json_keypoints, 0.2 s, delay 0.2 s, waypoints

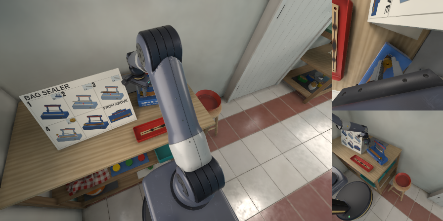R 595 42 97, 0 0 -100, 77 64 0, 25. Base. Head -22 54. Camera 9 127 724, 54 -22 -81, -37 -93 0
{"arm": {"points": [594.4, 42.0, 216.9, 577.1, 27.2, 96.9, 612.0, 56.1, 96.8]}, "base": [0.0, 0.0, 0.000], "head": [-0.379, 0.949]}

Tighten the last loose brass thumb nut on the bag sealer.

{"arm": {"points": [594.5, 41.9, 217.7, 587.1, 35.2, 97.7, 603.0, 47.3, 97.7]}, "base": [0.7, 0.0, 0.000]}
